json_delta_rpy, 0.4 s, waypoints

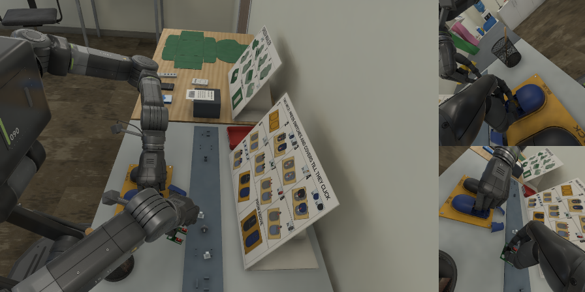R 468 -175 878, 0 0 -100, 37 93 0, 2, tips 16 35 124, 16 57 125, 7 45 63, -10 43 56, -22 41 51. L 378 -41 834, 0 -6 -100, -1 100 -6, 0, tips 17 -36 106, 19 -55 108, 6 -43 68, -10 -40 60, -21 -39 54. Base. Camera 525 -576 1493, 6 76 -65, 100 -2 7

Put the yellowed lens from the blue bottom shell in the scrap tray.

{"right": {"position": {"x": 0.0, "y": 0.2, "z": 0.1}, "grip": 0.00, "thumb": {"thumb_x": 0.5, "thumb_y": 7.2, "thumb_z": -2.1}, "index": {"index_x": 1.1, "index_y": -8.8, "index_z": -2.9}, "middle": {"middle_x": 0.0, "middle_y": 0.0, "middle_z": 0.3}, "ring": {"ring_x": -0.1, "ring_y": 0.3, "ring_z": -0.2}, "little": {"little_x": 0.4, "little_y": 0.0, "little_z": 0.0}}, "left": {"position": {"x": 22.7, "y": 70.4, "z": 16.3}, "rotation": {"roll": 0.1, "pitch": 0.1, "yaw": 9.8}, "thumb": {"thumb_x": 0.9, "thumb_y": -5.3, "thumb_z": -2.4}, "index": {"index_x": 0.9, "index_y": 5.5, "index_z": -2.9}, "middle": {"middle_x": 0.0, "middle_y": -0.5, "middle_z": -4.0}, "ring": {"ring_x": 0.0, "ring_y": -1.0, "ring_z": -2.4}, "little": {"little_x": 0.0, "little_y": -1.0, "little_z": -2.3}}, "base": {"forward": -0.1, "left": 0.1, "turn_left": 0.0}}
